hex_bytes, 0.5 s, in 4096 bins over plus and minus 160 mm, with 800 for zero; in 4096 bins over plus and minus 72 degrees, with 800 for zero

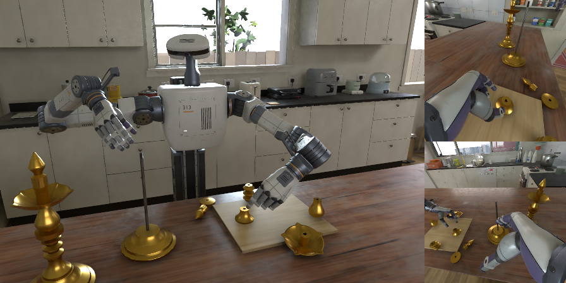R -248 236 862, 63 77 8, 13 0 -99, 96, tips 15 -12 123, 21 106 124, 4 106 125, -13 107 122, -28 104 102. L 118 422 795, -51 79 35, 56 0 83, 28, tips 15 -17 125, 15 -76 125, 7 -44 74, -10 -40 66, -22 -39 59. Base. Camera 505, 0 29 96, 100 2 0

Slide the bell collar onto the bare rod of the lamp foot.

8008008008008008000008008008008008008008008008008008008008008008007F7805925800800800C0B7FE7B97F97FC82C7F6800800800800800800800800800800800800
